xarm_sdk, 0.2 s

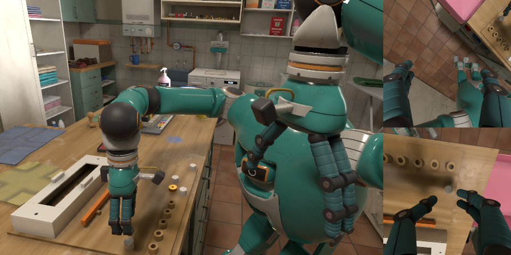R 531 35 85, -2 -1 -100, 47 88 -1, 37, tips 0 -28 146, 12 26 147, -12 26 147. L 370 295 292, 0 0 -100, 0 -100 0, 126, tips 0 75 145, 12 -74 147, -12 -74 147. Base. Camera 626 487 485, -44 -82 -36, -89 46 5
right.set_servo_cartesian([531.5, 34.9, 85.0, -179.3, -0.7, 152.1])
right.set_gripper_position(248)
right.move_thumb(0.0, -27.7, 145.5)
right.move_index(11.5, 26.2, 146.7)
right.move_middle(-11.5, 26.3, 146.5)
left.set_servo_cartesian([369.6, 295.2, 291.9, 179.9, -0.1, 0.1])
left.set_gripper_position(850)
left.move_thumb(0.0, 75.1, 145.5)
left.move_index(11.5, -74.1, 146.5)
left.move_middle(-11.5, -74.1, 146.5)
base.move(0.0, 0.0, 0.0)

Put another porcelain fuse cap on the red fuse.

right.set_servo_cartesian([531.5, 34.9, 69.0, -179.6, -0.5, 151.9])
right.set_gripper_position(250)
right.move_thumb(0.0, -27.7, 145.6)
right.move_index(11.5, 26.1, 146.7)
right.move_middle(-11.5, 26.4, 146.1)
left.set_servo_cartesian([369.5, 295.4, 291.9, 179.9, -0.1, 0.1])
base.move(-0.1, 0.0, 0.0)
